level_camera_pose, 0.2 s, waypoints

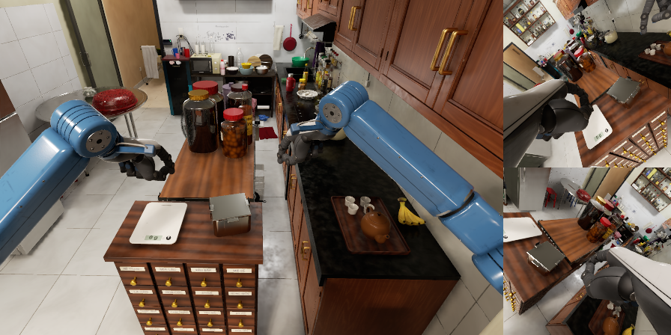R 142 469 682, 2 100 -4, -34 4 94, 0, tips 46 111 134, 41 156 172, 7 57 91, -14 54 83, -31 53 77. L -265 460 589, 0 100 4, -12 4 -99, 0, tips 46 -111 134, 41 -156 172, 8 -57 91, -14 -53 83, -32 -53 78. Camera 1928, 0 55 83, 100 0 0
R535617420502600496466504594000t500500500i500500500m500500500r500500500l500500500 L434615397500600504488504401000t500500500i500500500m500500500r500500500l500500500

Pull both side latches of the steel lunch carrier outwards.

R513640433502600497444504583000t501500501r500499501 L454640420502599510481510402000t501499500
